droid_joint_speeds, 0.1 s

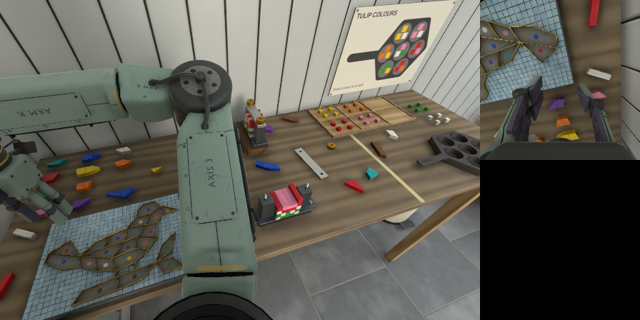R joints 16 110 -83 104 -69 91 104, 595 297 75, 0 -1 -100, 25 97 -1, 56. Torso joints 614. Base. Camera 233 -24 486, 67 -21 -71, -30 -95 0

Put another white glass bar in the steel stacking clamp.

[-0.61, 0.04, -0.30, -0.62, -0.03, -0.07, 0.64, 0.53, 0.000, 0.000, 0.000, 0.00]
